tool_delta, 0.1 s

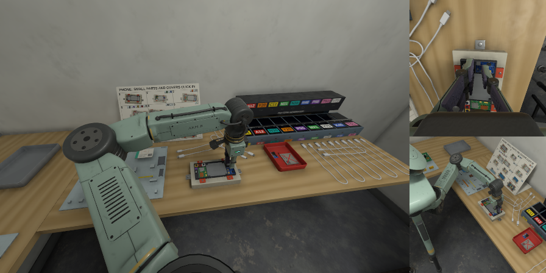R 108 448 398, 5 99 12, 15 11 -98, 14. Base. Camera 518, 0 62 79, 100 0 0

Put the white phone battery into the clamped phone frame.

R500500497
